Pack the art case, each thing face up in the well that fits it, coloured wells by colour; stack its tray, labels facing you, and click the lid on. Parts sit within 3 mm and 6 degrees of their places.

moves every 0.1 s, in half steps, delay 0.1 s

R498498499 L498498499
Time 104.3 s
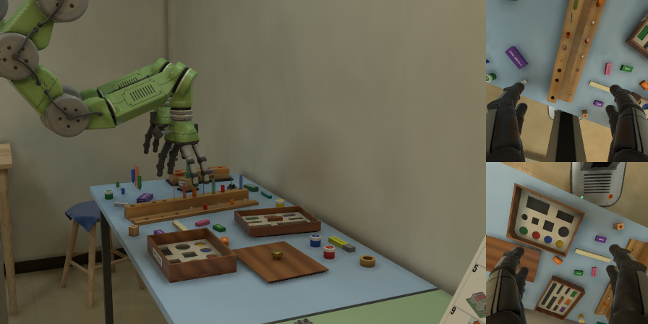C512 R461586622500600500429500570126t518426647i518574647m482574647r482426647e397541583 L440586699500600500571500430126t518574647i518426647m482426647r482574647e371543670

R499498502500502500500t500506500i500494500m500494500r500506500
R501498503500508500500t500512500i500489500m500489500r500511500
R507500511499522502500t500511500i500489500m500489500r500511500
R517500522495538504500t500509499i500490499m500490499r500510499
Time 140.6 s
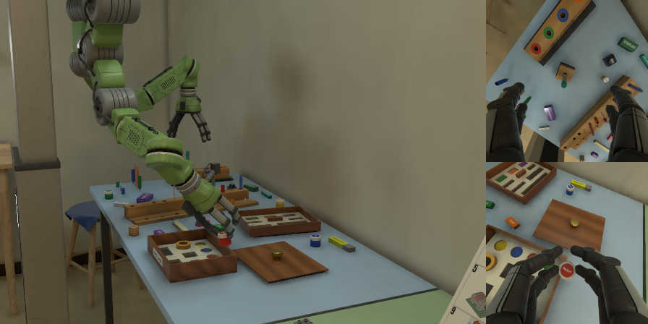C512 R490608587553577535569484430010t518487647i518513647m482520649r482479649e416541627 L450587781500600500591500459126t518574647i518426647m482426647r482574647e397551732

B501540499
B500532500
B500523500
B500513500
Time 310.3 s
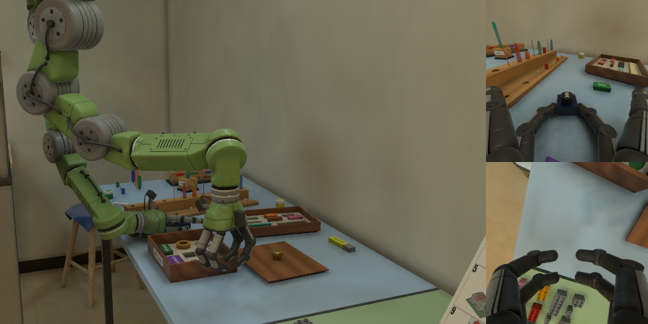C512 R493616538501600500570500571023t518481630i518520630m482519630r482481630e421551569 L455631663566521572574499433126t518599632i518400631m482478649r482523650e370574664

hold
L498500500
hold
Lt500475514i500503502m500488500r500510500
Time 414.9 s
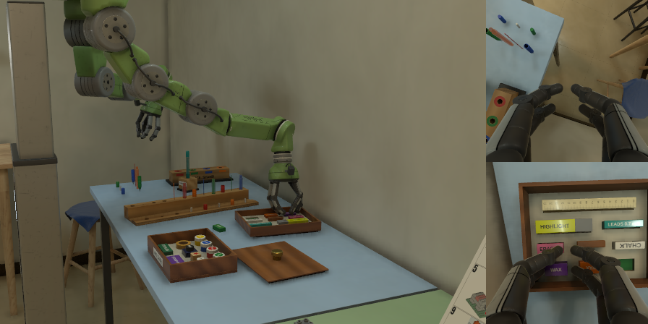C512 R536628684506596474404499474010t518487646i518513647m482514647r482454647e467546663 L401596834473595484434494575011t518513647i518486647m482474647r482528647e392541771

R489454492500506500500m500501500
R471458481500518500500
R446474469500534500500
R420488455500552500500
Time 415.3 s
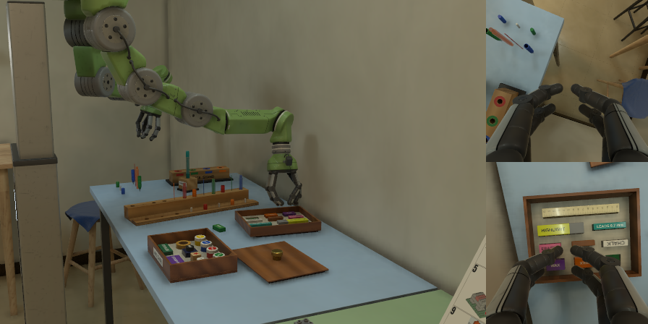C512 R532620682504596474401499483010t518487646i518513647m482515647r482454647e461549659 L401596834473595484434494575011t518513647i518486647m482474647r482528647e392541771

R401496446500566500500
R392500438500572502500
R388502438500576502500
R386502437500576502500
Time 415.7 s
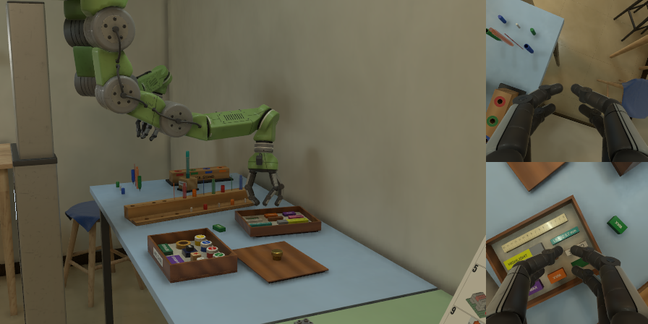C512 R511619670492597476405500530010t518487646i518513647m482515647r482454647e444554649 L401596834473595484434494575011t518513647i518486647m482474647r482528647e392541771

R388502438500574502500
R401508446500566502500
R418514453500556502500
R446518469500538502500
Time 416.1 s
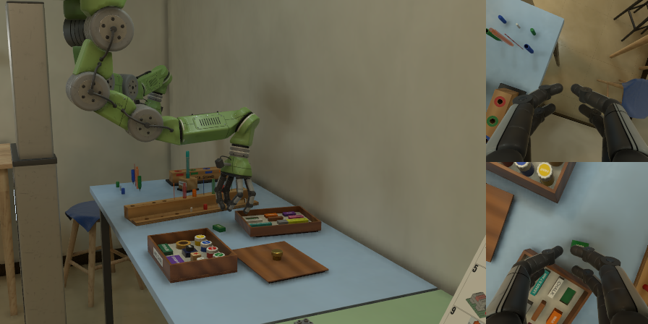C512 R488620659482597483431500573010t518487646i518513647m482515647r482454647e427554639 L401596834473595484434494575011t518513647i518486647m482474647r482528647e392541771

R470518483500520502500
R489512492498508502500
hold
R498500498
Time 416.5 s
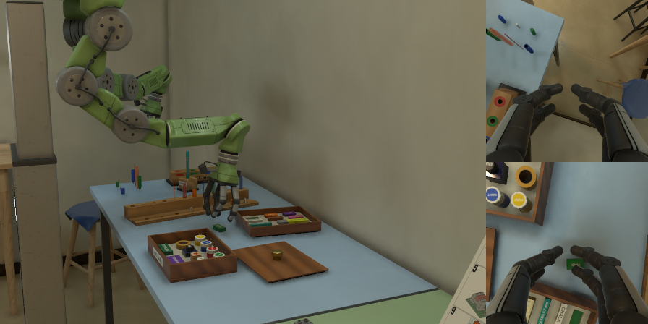C512 R483623656479597485442501582010t518487646i518513647m482515647r482454647e424554637 L401596834473595484434494575011t518513647i518486647m482474647r482528647e392541771

hold
hold
R498490498e502498500 L498488498e502490500
R500474498e502484500 L500472498e502476500
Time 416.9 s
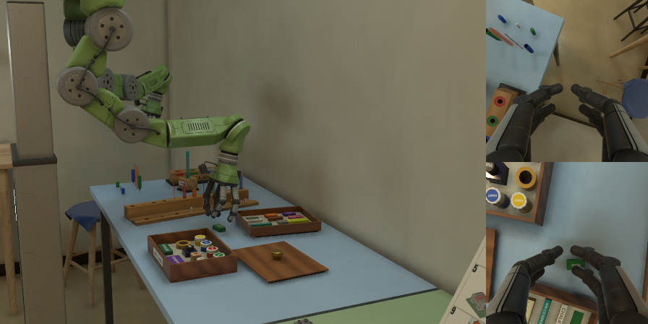C512 R483623656479597484442501581010t518487646i518513647m482515647r482454647e424554637 L401596834473595484434494575011t518513647i518486647m482474647r482528647e392540771

R500458498e502468500 L500456498e502462500
R498454498e502458500 L498452498e500456500
R498456498e502456500 L497454495e500456500
R498456498e502456500 L499454496e500456500
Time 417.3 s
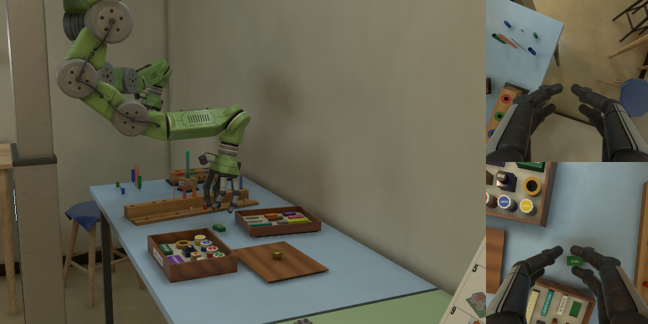C512 R483614656479597485442501581010t518487646i518513647m482515647r482454647e424546637 L401587834473595484434494575011t518513647i518486647m482474647r482528647e392531771

R498458498e502456500 L498454498e502456502
R498468498e502462500 L498466498e502464502
R500484498e504476501 L498482498e500480500
R500494498
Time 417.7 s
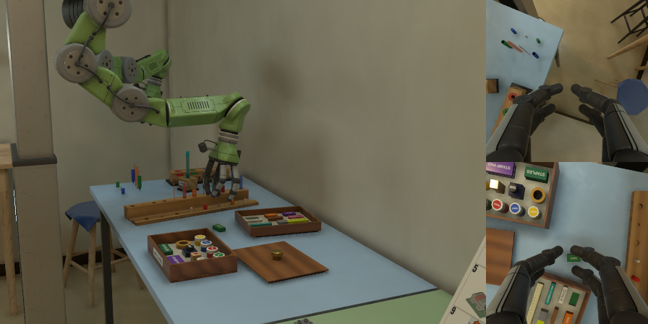C512 R483606656479597485442500581010t518487646i518513647m482515647r482454647e424538637 L401579834473595484434494575011t518513647i518486647m482474647r482528647e392524771

L500498498
hold
hold
R502506500502500500500
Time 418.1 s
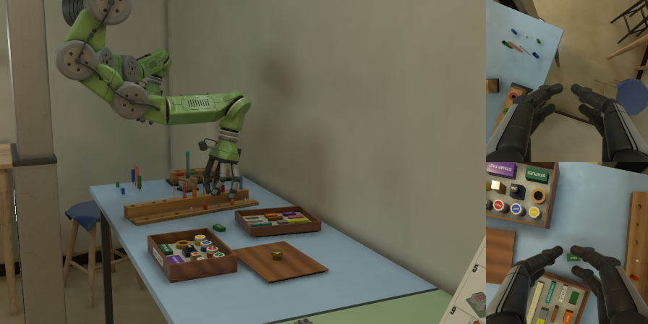C512 R483606656479597485442500581010t518487646i518513647m482515647r482454647e424538637 L401579834473595484434494575011t518513647i518486647m482474647r482528647e392524771

R504514501
R502532500
R500548500
R498556498
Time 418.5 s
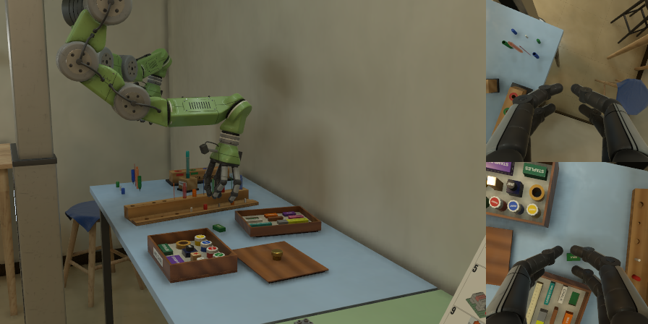C512 R483611656479597485442500581010t518487646i518513647m482515647r482454647e426540638 L401579834473595484434494575011t518513647i518486647m482474647r482528647e392524771

R498552498
R498536498
R498518498
R498506498
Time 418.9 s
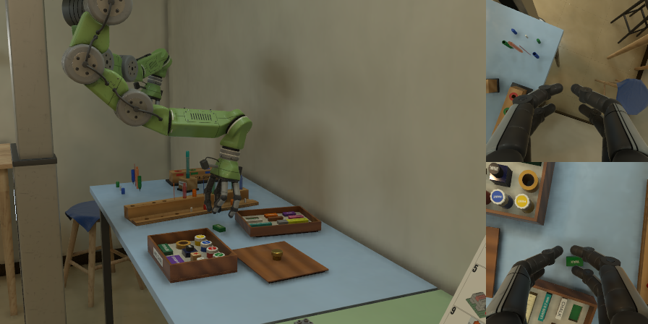C512 R484621656479597485442500581010t518487646i518513647m482515647r482454647e427543638 L401579834473595484434494575011t518513647i518486647m482474647r482528647e392524771

hold
hold
R500500498
hold
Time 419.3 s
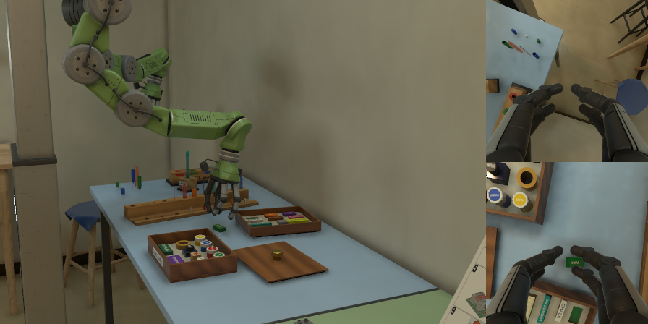C512 R483621656479597485442500581010t518487646i518513647m482515647r482454647e427543638 L401579834473595484434494575011t518513647i518486647m482474647r482528647e392524771

hold
Rm500509500r500510500
Rm500512501r500514500
Rm500516503r500513501
Rm500516502r500512500
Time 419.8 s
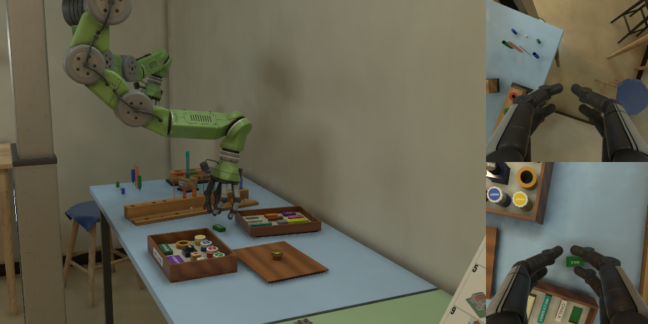C512 R484621656479597485442500581010t518487646i518513647m482526648r482466647e427543638 L401579834473595484434494575011t518513647i518486647m482474647r482528647e392524771

Rm500515501r500512500
Rm500513499r500512499
Rm500513499
Rm500512498
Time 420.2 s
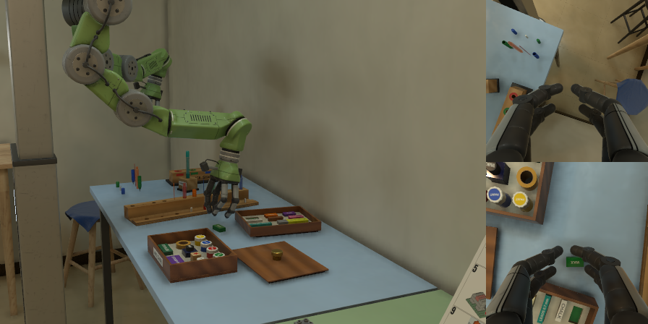C512 R484621656479597485442500581010t518487646i518513647m482541649r482477647e427543638 L401579834473595484434494575011t518513647i518486647m482474647r482528647e392524771

Rm500512498r500502500
hold
hold
R498508498
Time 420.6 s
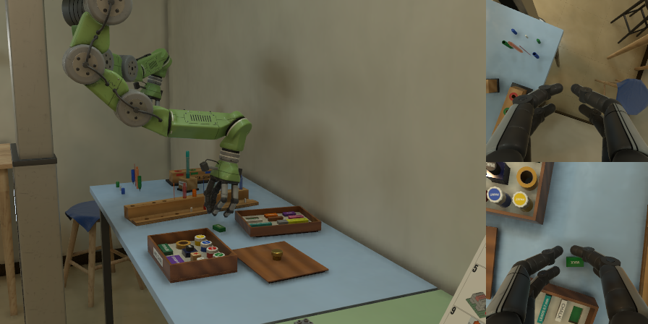C512 R484621656479597485442500581010t518487646i518513647m482553647r482480647e427543638 L401579834473595484434494575011t518513647i518486647m482474647r482528647e392524771

R500520498
R500538498
R500550498
R500544498
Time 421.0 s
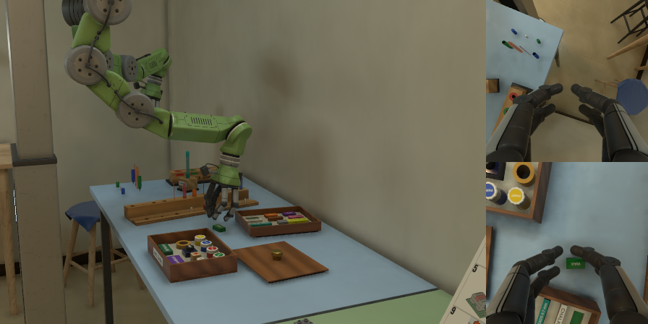C512 R484627656479597485442500581010t518487647i518513647m482554647r482480647e428545639 L401579834473595484434494575011t518513647i518486647m482474647r482528647e392524771

R500528498
R498512498
hold
R498498498
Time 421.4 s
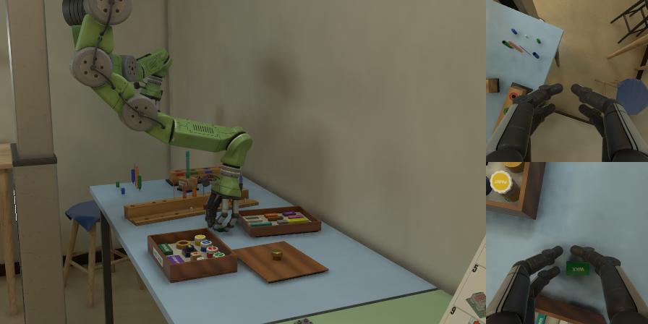C512 R484633656479597485442500581010t518487647i518513647m482554647r482480647e429546639 L401579834473595484434494575011t518513647i518486647m482474647r482528647e392524771

hold
Rm500490500r500509500
Rm500483500
Rm500483500r500510499
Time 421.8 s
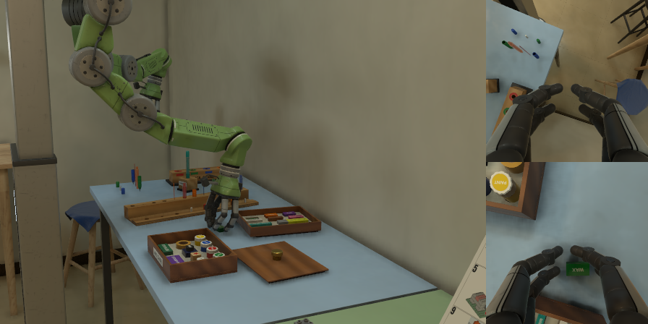C512 R484632656479597485442500581010t518487647i518513647m482549647r482484647e429546639 L401579834473595484434494575011t518513647i518486647m482474647r482528647e392524771

Rm500488500r500508499
Rm500490499r500509498
Rm500486499r500512497
Rr500514495
Rr500516493
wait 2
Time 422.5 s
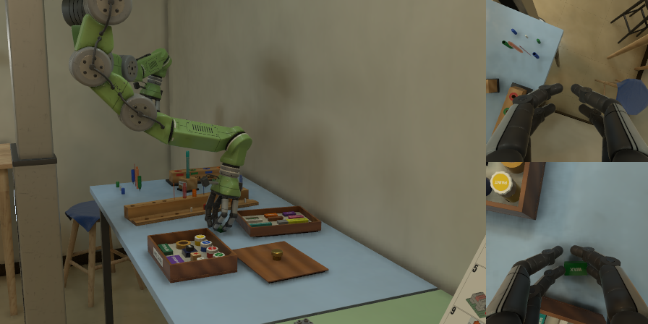C512 R484632656479597485442500581010t518487646i518513647m482540647r482490647e429546639 L401579834473595484434494575011t518513647i518486647m482474647r482528647e392524771

R502496500500496500500
R507488505500490502500
R520468513499474504500
R535454524499458506500
R549450534499444508500
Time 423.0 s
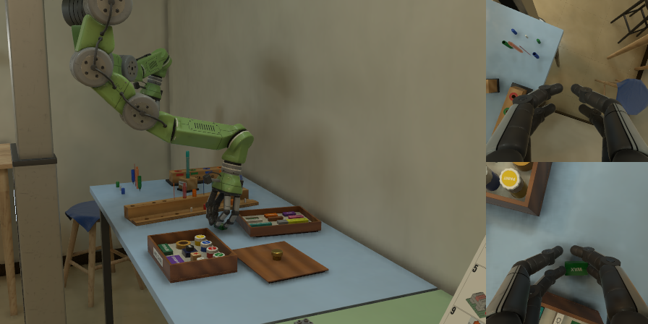C512 R487628659479596482431499573010t518487646i518513647m482541647r482490647e433545642 L401579834473595484434494575011t518513647i518486647m482474647r482528647e392524771

R556456541497434508500
R560470544495430507500
R560488544493428507500
R560496544493428507500
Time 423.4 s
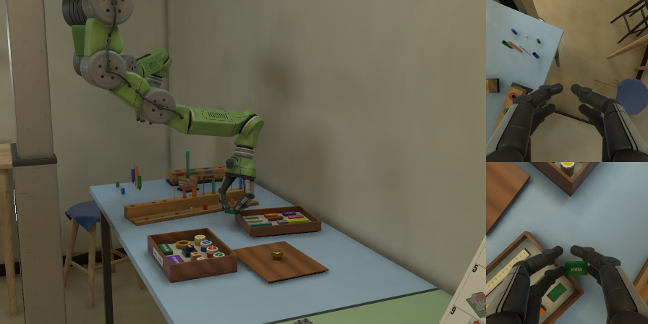C512 R501620669487594468403495525010t518487646i518513647m482541647r482490647e445541651 L401579834473595484434494575011t518513647i518486647m482474647r482528647e392524771

R558498542493430505500
R549498536495440503500
R538498528496452501500
R524498516498468500500
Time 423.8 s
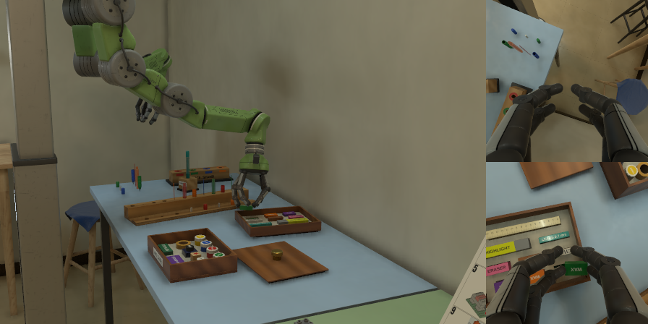C512 R512620676498592461401491485010t518487646i518513647m482541647r482490647e452539660 L401579834473595484434494575011t518513647i518486647m482474647r482528647e392524771

R511500506498484498500
R502500500500494498500
hold
hold
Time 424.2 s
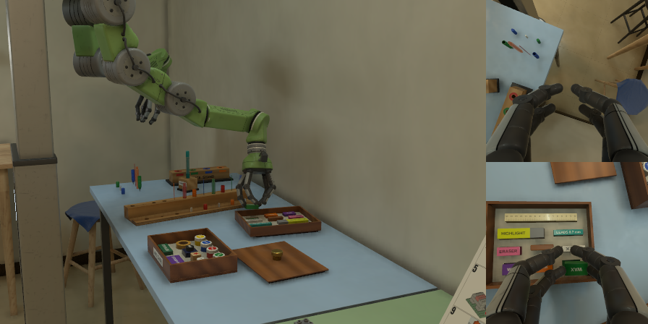C512 R514620678503592460404492474010t518487646i518513647m482541647r482490647e452539660 L401579834473595484434494575011t518513647i518486647m482474647r482528647e392524771

R500504498
R500512498
R500528498
R500538498500498500500
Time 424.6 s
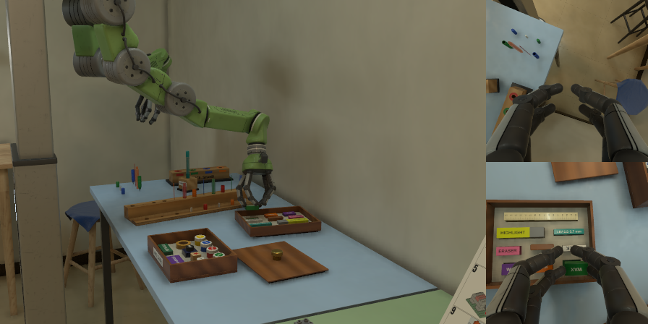C512 R514622678503592460404492474010t518487646i518513647m482541647r482490647e453539661 L401579834473595484434494575011t518513647i518486647m482474647r482528647e392524771

R500530498
R500516498
R500506500
R500500502
